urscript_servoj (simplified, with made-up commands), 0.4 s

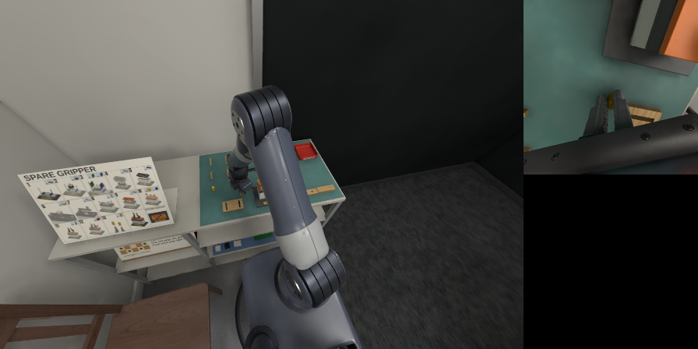R joints -17 47 96 0 36 77, 469 133 27, 1 0 -100, -87 -49 0, 11. Torso joints 514. Base. Head -13 52. Camera 14 152 732, 60 -15 -79, -23 -97 1
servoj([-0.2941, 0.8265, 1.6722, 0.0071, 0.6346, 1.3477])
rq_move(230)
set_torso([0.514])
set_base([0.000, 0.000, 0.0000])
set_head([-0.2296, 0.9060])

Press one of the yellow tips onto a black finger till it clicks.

servoj([-0.2937, 0.8006, 1.6744, 0.0050, 0.6586, 1.3491])
rq_move(237)
set_base([0.000, 0.000, -0.0003])
